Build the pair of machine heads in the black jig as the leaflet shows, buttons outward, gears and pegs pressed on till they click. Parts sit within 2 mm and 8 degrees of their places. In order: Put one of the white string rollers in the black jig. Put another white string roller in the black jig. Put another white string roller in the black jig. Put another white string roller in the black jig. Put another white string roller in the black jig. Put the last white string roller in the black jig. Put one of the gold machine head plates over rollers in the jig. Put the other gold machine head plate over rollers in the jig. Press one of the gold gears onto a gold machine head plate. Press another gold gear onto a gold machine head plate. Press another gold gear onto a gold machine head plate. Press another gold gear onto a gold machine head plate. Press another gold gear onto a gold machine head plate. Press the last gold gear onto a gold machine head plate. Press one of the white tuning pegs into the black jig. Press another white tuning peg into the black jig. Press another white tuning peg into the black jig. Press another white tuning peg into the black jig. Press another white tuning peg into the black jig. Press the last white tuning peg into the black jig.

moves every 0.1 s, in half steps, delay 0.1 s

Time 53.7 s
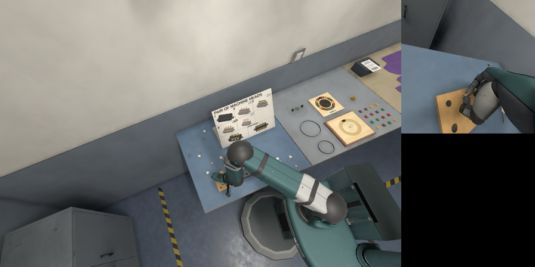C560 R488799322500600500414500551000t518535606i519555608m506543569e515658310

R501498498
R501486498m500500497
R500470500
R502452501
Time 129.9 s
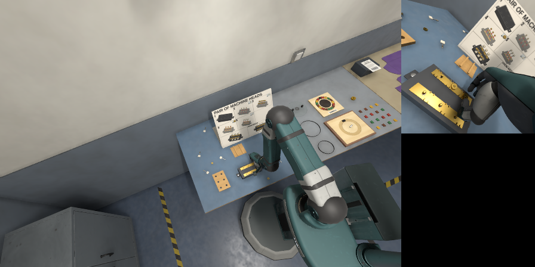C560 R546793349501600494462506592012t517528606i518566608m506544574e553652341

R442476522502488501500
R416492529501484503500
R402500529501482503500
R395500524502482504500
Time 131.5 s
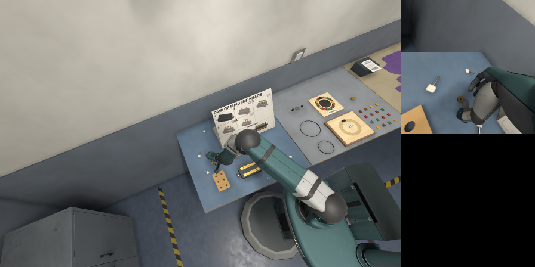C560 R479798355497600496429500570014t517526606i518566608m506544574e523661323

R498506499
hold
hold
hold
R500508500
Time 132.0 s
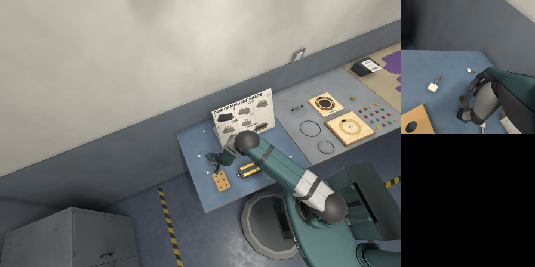C560 R479799354496600496429500570014t517526606i518566608m506544574e522662323

R500514500
R498516499
R500516500
R501514498
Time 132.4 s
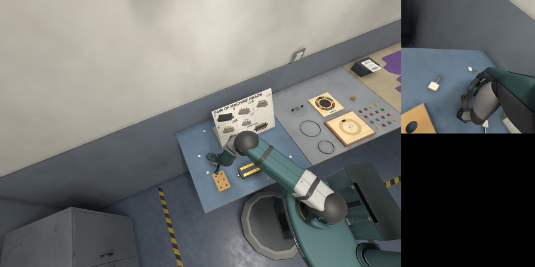C560 R479801354496600496429500570014t517526606i518566608m506544574e522664323

R500510500
hold
hold
Rt500505500i500495500
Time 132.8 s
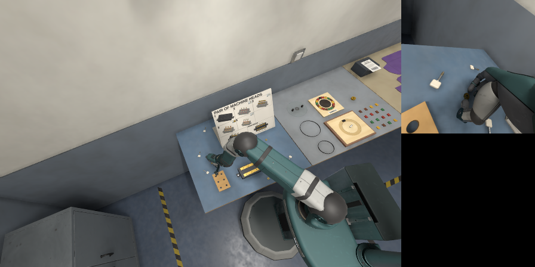C560 R479803354496600496429500570014t517526606i518566608m506544574e522666323

hold
Ri500495500
Rt500502500i500495500
Rt500502500i501495500
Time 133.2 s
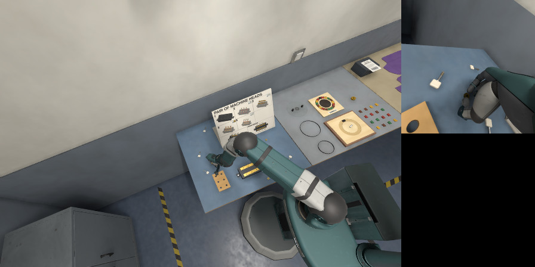C560 R479803354496600496429500570007t517531606i518562608m506544574e522666323

Rt500502500i501495500
Rt500503500i501495500
Rt500503500i500497500
Rt500500499i500498499
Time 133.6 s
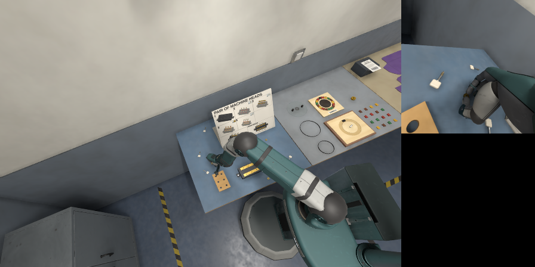C560 R479803354496600496429500570002t517533607i519557609m506544574e522666323

Rt501502498i501497497m500500497
Ri501497497
R500502500t501504498i501496498m500500497
Rt500503499m500500497
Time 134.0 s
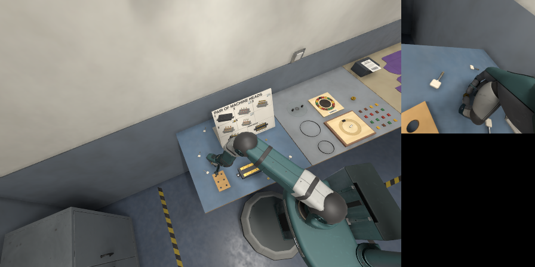C560 R479803354496600496429500570002t518534606i519557608m506544571e522666323

Rm500500497
Ri500495498m500500497
R500498500
R500478500m500500497
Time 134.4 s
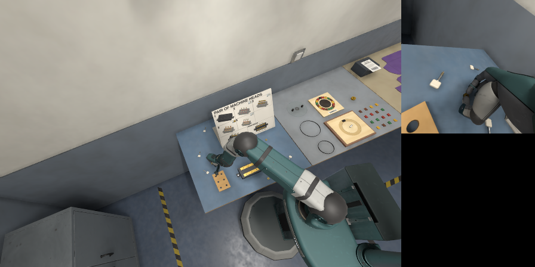C560 R479803354496600496429500570002t518533607i519557608m506544568e522666323

R503452499
R513434499
R530432498500504500500
R561456495500508500500
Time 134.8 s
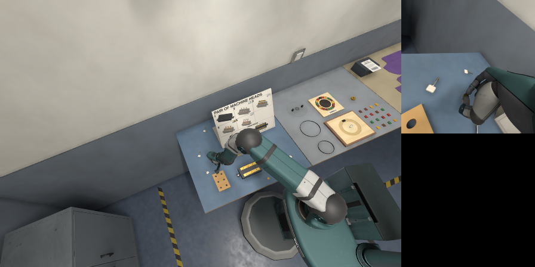C560 R481792354496600497429500571002t518533607i518557608m506544565e524657322

R590484490500512500500
R605498486500514500500
R606500481498514499500
R605502476498516499500
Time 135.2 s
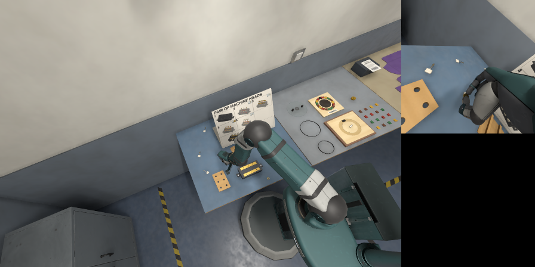C560 R500788352496600497436499577002t518533607i518557608m506544565e530649325

R605502471500516500500
R603502467501516498500
R601502464499516497500
R596502460498516499500
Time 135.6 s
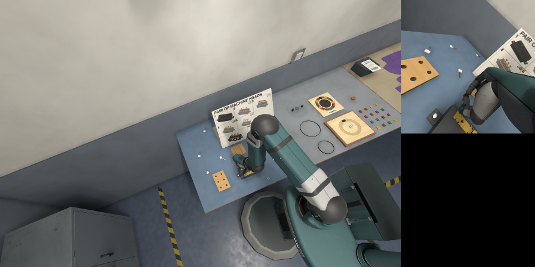C560 R523788345495600498446499584002t518533607i518557608m506544565e537648331

R587500459500514500500
R565500466501510498500
R544502477500508500500
R529502485500506500500
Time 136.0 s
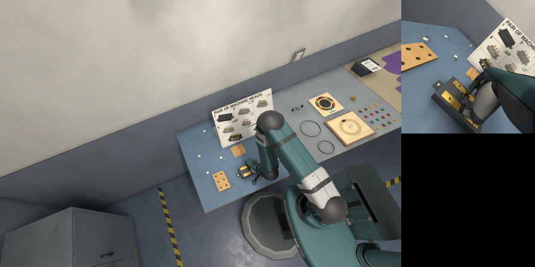C560 R540788336495600498455499589002t518533607i518557608m506544565e544653337

R515500491
R508500496
R504500498498500499500
hold
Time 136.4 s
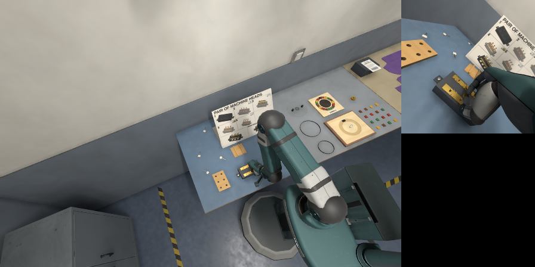C560 R542789335495600498456499590002t518533607i518557608m506544565e545654338

hold
R499508502
R499514502
R500514500
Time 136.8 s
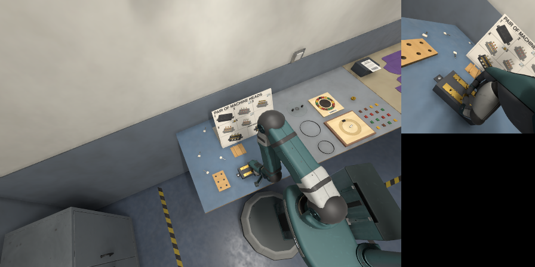C560 R542790335496600498456500590002t518533607i518557608m506544565e545654338

R500512500
R500510500
R500508500
R500508500
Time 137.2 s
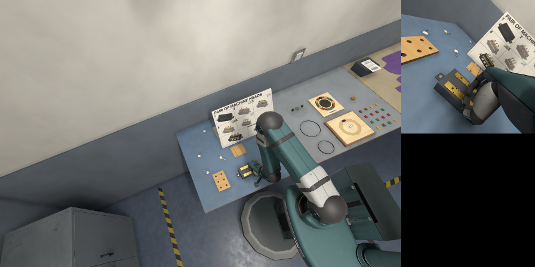C560 R542792335496600498456500590002t518533607i518557608m506544565e545658339

R500506500
hold
hold
R502504501t499505497i501495497
R502510501t500509495i502491495
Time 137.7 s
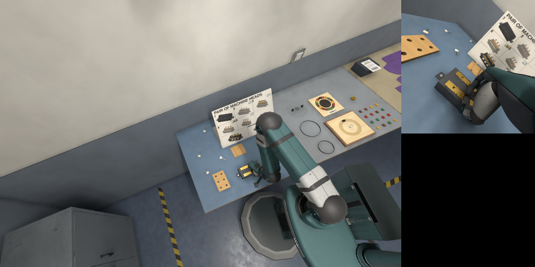C560 R542793335496600498456500590002t518533607i518557608m506544565e545658340

R500512500t501513493i503487493m500501499
R500512500m500501498
R500516500
R500518500i503487492
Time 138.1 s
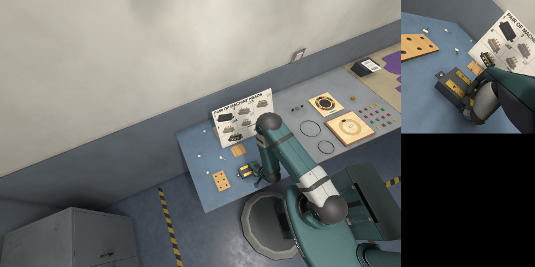C560 R542794335496600498456500590002t518534606i518557608m506545564e544660340

Rm500500499
hold
hold
hold
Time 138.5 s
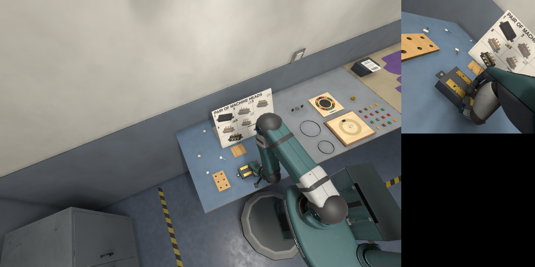C560 R542795335496600498456500590002t518534605i518558607m506545563e544660340

R499508502
R499500502
R500494500
R500490500
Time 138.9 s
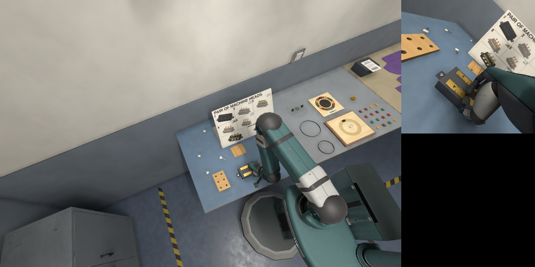C560 R542794335496600498456500590002t518534606i518557608m506545563e545659340

hold
hold
hold
R500502500
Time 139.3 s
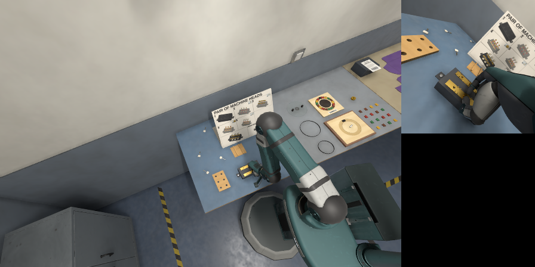C560 R542793335496600498456500590002t518534607i518557608m506545563e545658340

R500506500t501510495i502490495
Rt500503498i500496498
R500502500t500499500i500501500
Rt500496500i500503499
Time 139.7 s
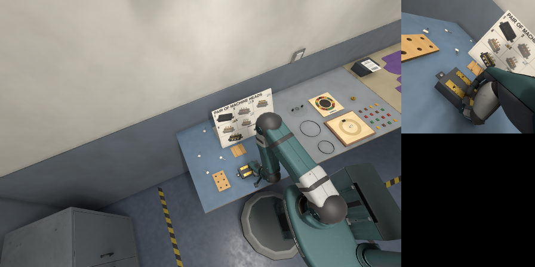C560 R542794335496600498456500590002t518533607i518557608m506545563e544659340

Rt500494501i499506500
Ri499508500m500499505
Rt500498500m500499506
Rt500500499m500500506
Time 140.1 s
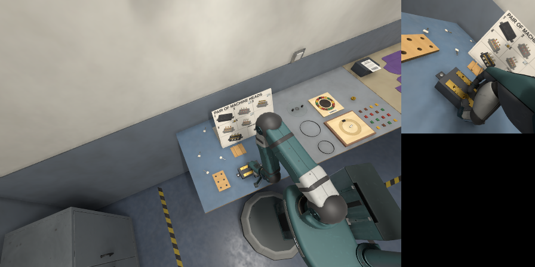C560 R542794335496600498456500590011t518528607i517565608m506544567e544659340

Rm500500506
Rm500500505
Rm500500504
hold
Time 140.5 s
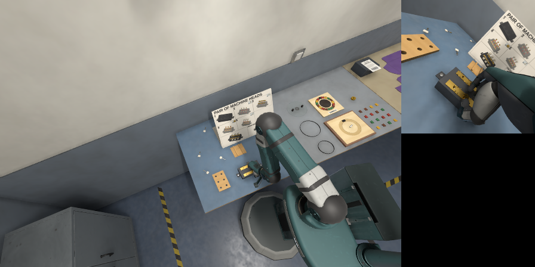C560 R542794335496600498456500590012t518528606i517566608m506544573e544659340

Rm500500501
R501498503t500499500i500501500
R503484514500504500500
R506472530499508502500
R514480559499516502500
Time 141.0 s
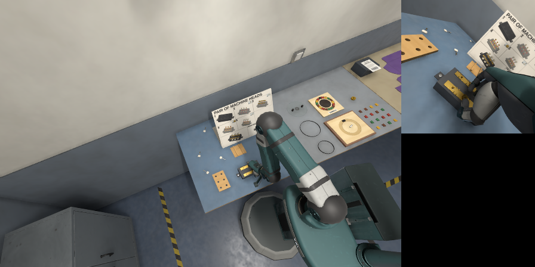C560 R543792337496600498458500591013t518527606i517567608m506544574e547655340

R522492586501524503500
R533498599499526504500
R541500601499526502500
R549500597499526502500
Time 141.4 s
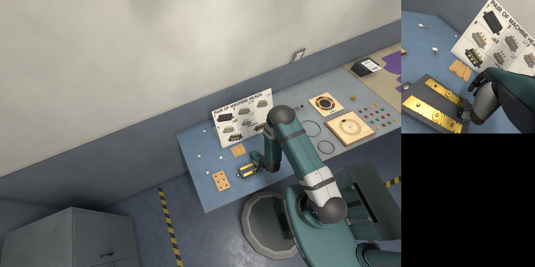C560 R547790353493600498472500596013t518527606i517567608m506544574e556651342

R554498593501526503500
R560498590501526503500
R564500588501526503500
R569500584501524503500
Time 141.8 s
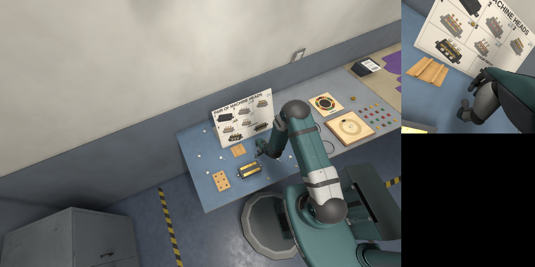C560 R557790374490600499492500600013t518527606i517567608m506544574e569650345

R574500577501522503500
R566512563502520501500
R556524546502516501500
R535534528
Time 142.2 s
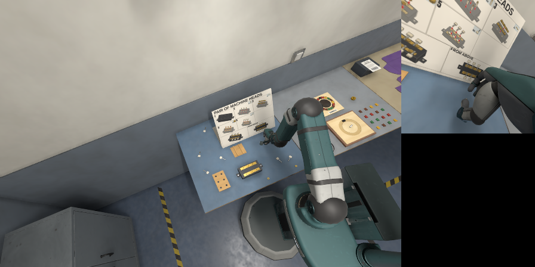C560 R571791391488599501509500600013t518527606i517567608m506544574e580652348

R518536512500504500500
R508526503
R503514499
R501508498
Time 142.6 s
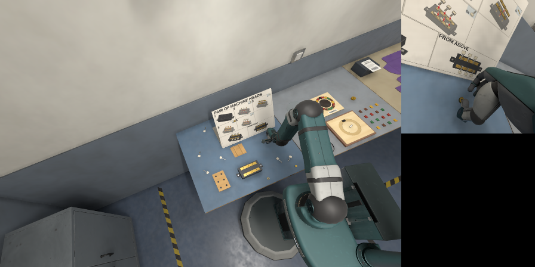C560 R576798394488599501514501599013t518527606i517567608m506544574e583659351

hold
R500500500
hold
R500500500
R498506499
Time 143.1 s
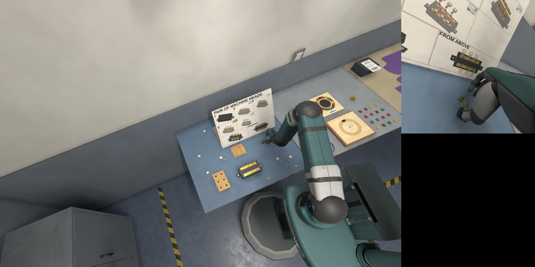C560 R576799394488599501513500599013t518527606i517567608m506544574e583660351

R497512498
R498516499
R498518499
R500514500
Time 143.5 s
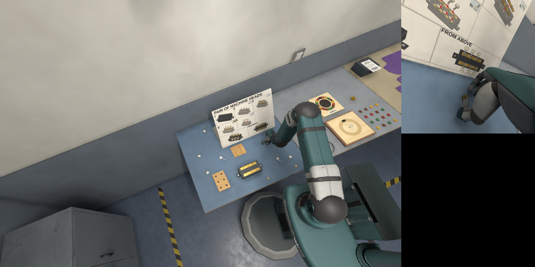C560 R576802394488599501513500599013t518527606i517567608m506544574e583662351

R500510500
hold
hold
Rt500505500i501495500
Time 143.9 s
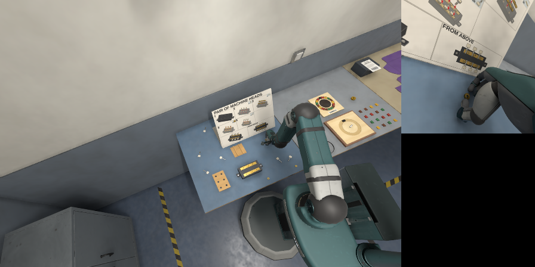C560 R576804394488599501513500599013t518527606i517567608m506544574e582665352

hold
Ri500495500
Rt500502500i500495500
Ri500495500
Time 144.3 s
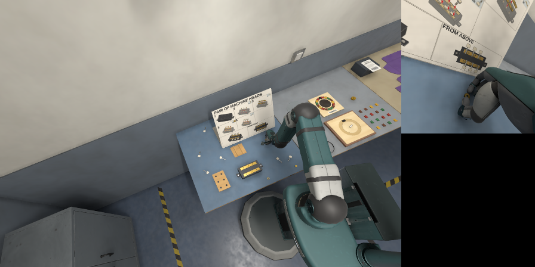C560 R576804394488599501513500599006t518532606i518562608m506544574e582664352

Rt500502500i501495500
Rt500503500i501494500
Rt500500499i500499499
Rt500501499i500498498m500500499
Rt501502498i501497497m500500497
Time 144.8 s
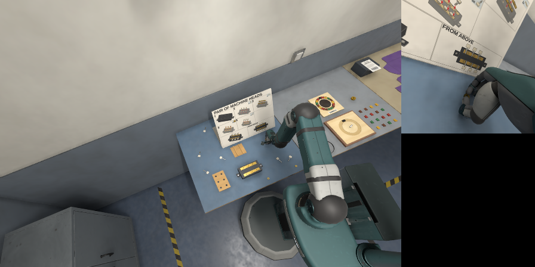C560 R576803394488599501513500599003t518533607i518557609m506544574e582664352

hold
Rt500503499i501496498m500500497
Rm500500497
Rm500500497
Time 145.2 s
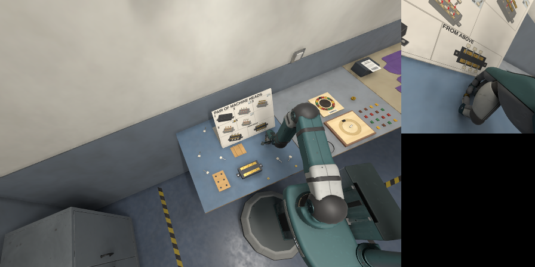C560 R576804394488599501513500599002t518534606i519557608m506544571e582664352

Rm500500497
R500496500
R501476498m500500497
R499454497
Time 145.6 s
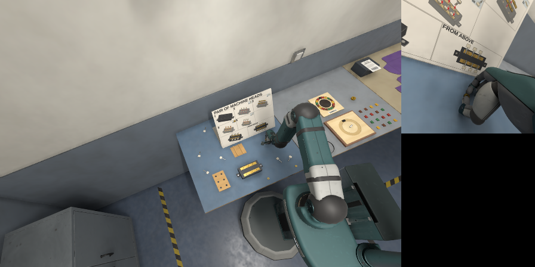C560 R576803394488599501513500599002t518534606i519557608m506544567e582664352

R490436493501496498500
R475434483500494500500
R450456462500488500500
R429484444500482500500
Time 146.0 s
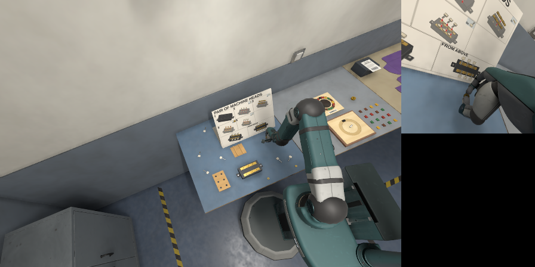C560 R573791392488599502511500599002t518534606i519557608m506544565e581652348

R420498433500480500500
R421500427500478500500
R425500422500478500500
R430502418499478502500
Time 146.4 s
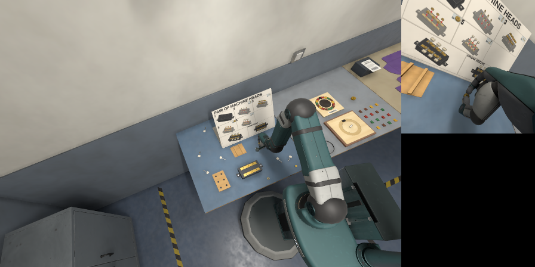C560 R558789378488599500496499600002t518534606i519557608m506544565e570649345

R435502414499478502500
R438500409499476502500
R445500406499476502500
R450502405499476502500
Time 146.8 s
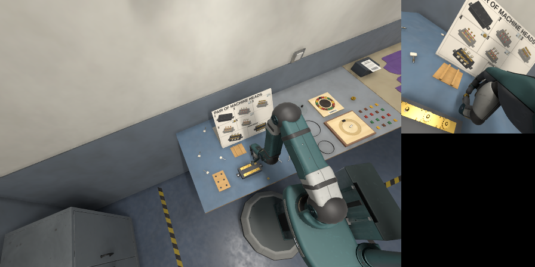C560 R544789359488599498479499598002t518534606i519557608m506544565e557649342

R458502408499476502500
R467500411499478502500
R477500430499482502500
R484500451499488502500
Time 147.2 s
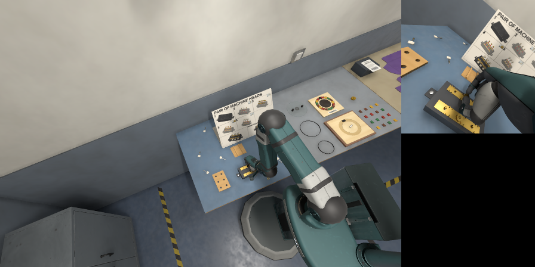C560 R536789339489599496462500593002t518534607i519557608m506544565e544652337

R491500470499492502500
R495500482
R497500491
hold
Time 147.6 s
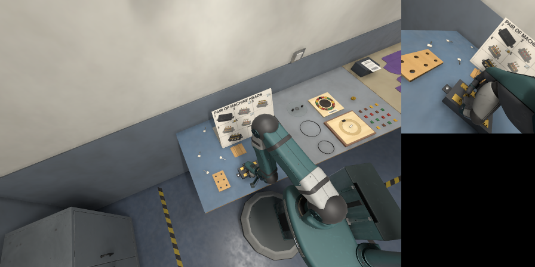C560 R534789332489599495457499590002t518534607i519557608m506544565e539654334

hold
hold
R499508502495500497500
R499514502492500494500
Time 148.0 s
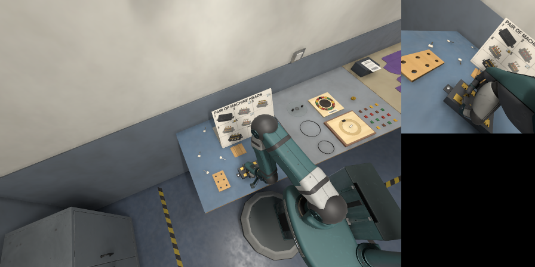C560 R534789331489599494456500590002t518534607i519557608m506544565e539654334

R500514500493500496500
R500514500
R500510500
R500508500
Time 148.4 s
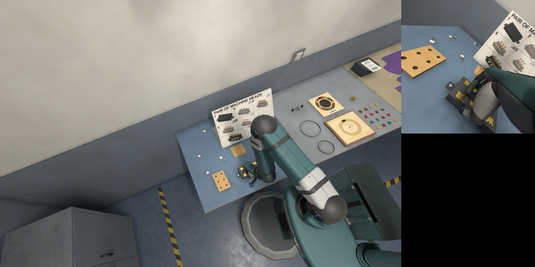C560 R534792331491599491457505590002t518534607i519557608m506544565e538655334

R500506500
R500506500
hold
hold
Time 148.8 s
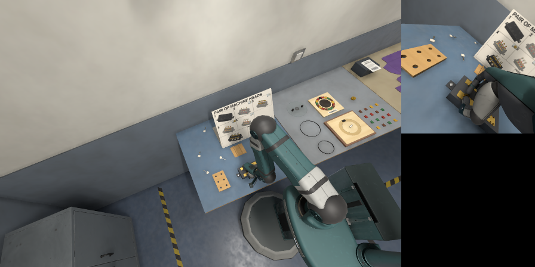C560 R534794331491599491457505590002t518534607i519557608m506544565e538657335

hold
R500504500t501506497i501493497
R500508500t501511494i502489494m500501500
R500510500t501513493i502487493m500501499
R500512500
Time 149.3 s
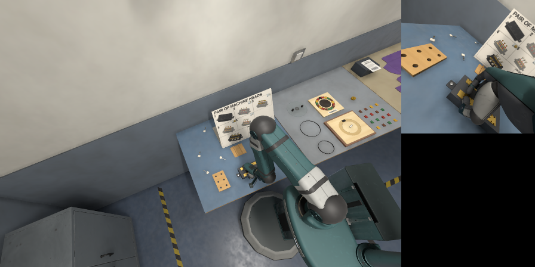C560 R534794331491599491457505590002t518534606i520557608m506544565e538658335

R500516500m500500498
R500518500
Ri501486492m500500499
hold
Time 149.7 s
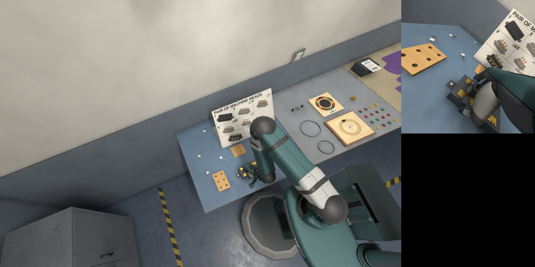C560 R534795331491599491457504590002t518534605i520558608m506545563e538658335

hold
R500516500
R500510500
R500502500
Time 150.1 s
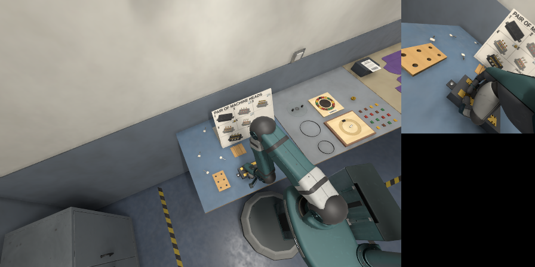C560 R534795331491599491457504590002t518534605i519558608m506545563e538658335

R500496500
R500490500
hold
hold
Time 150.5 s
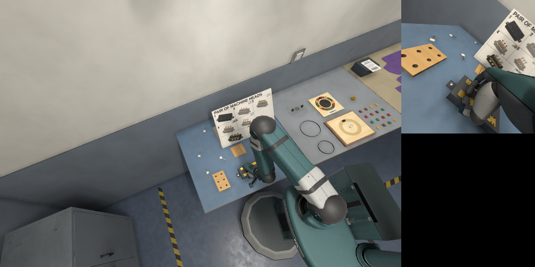C560 R534793331491599491457505590002t518534606i519557609m506545563e538656335

hold
hold
hold
R500504500
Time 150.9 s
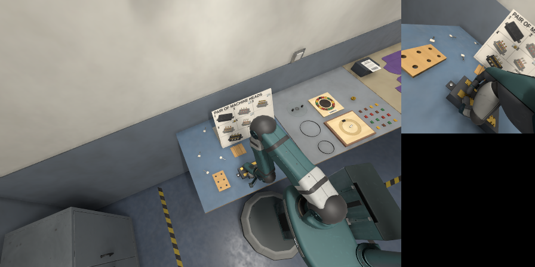C560 R534793331491599491457505590002t518534607i519557609m506545563e538656335

R500506500t501510495i502489494
R500504500t500504498i500496498
Rt500499500i500501500
Rt500496502i500503500
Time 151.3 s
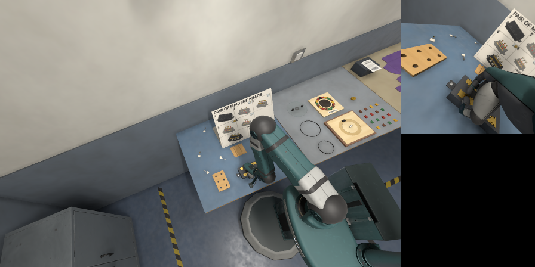C560 R534794331491599491457505590002t518534607i518557609m506545563e538657335

Rt500494502i500506500
Rt500493500i499509499m500499505
Rt500498499i499506499m500498507
Rm500498508
